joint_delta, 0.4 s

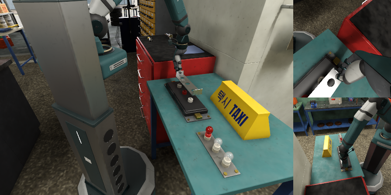R joints 32 42 108 30 -75, 419 -256 102, -44 -41 -80, 59 54 -60, 4, tips 15 36 124, 21 55 126, 4 56 125. Torso joints 738. Base. Camera -419 -533 499, 71 43 -56, 51 -86 -3

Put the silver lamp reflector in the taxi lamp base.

R519480557466483496t501510497i500494498m500498498 B500500500
